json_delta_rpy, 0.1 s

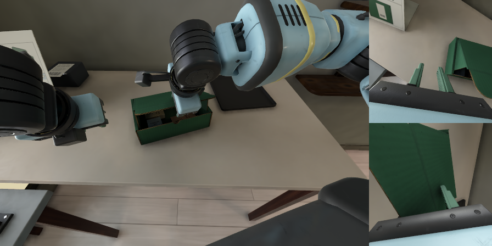R 546 -99 120, 51 2 -86, 86 0 51, 51. L 505 120 144, 57 3 -82, 6 -100 0, 34. Base. Head -17 48. Camera 234 -23 393, 64 -20 -74, -29 -96 0

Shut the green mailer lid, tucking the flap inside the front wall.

{"right": {"position": {"x": -2.6, "y": -0.1, "z": -7.2}, "rotation": {"roll": 0.0, "pitch": -2.5, "yaw": 0.2}, "grip": 0.45}}
